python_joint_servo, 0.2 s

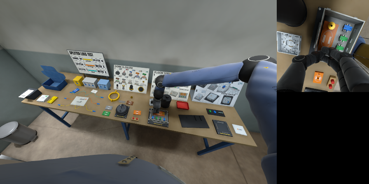R joints 89 16 -117 107 -65 -8 -20, 627 23 71, 0 0 -100, -94 -33 0, 0, tips 0 -7 176, 15 4 176, -15 5 176. Torso joints 886. Base. Camera 131 21 851, 64 22 -74, 32 -95 0
arm.servo_j([1.557, 0.278, -2.034, 1.862, -1.131, -0.147, -0.349])
arm.gripper.move(0.000)
arm.move_thumb(0.000, -0.007, 0.176)
arm.move_index(0.015, 0.004, 0.176)
arm.move_middle(-0.015, 0.005, 0.176)
torso.move(0.886)
base.move(0.000, 0.000, 0.000)

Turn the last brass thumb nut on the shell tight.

arm.servo_j([1.518, 0.294, -1.993, 1.851, -1.168, -0.167, 0.064])
arm.move_thumb(0.000, 0.007, 0.169)
arm.move_index(0.015, -0.004, 0.173)
arm.move_middle(-0.015, -0.004, 0.173)
